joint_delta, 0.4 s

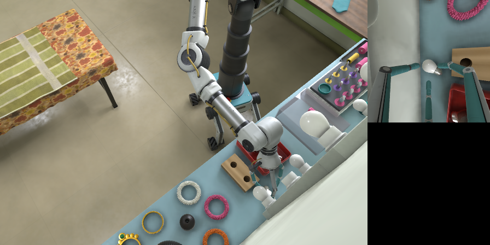R joints 57 28 -57 54 -133 58 35, 784 -216 66, 47 0 -88, -86 22 -46, 58, tips 0 -36 199, 30 17 200, -31 17 200. Torso joints 480. Base. Camera 973 -588 1194, -46 12 -88, 32 95 -4

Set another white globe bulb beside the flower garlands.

R499490501476499485491499t500500501i500500500m500500500 B500500500
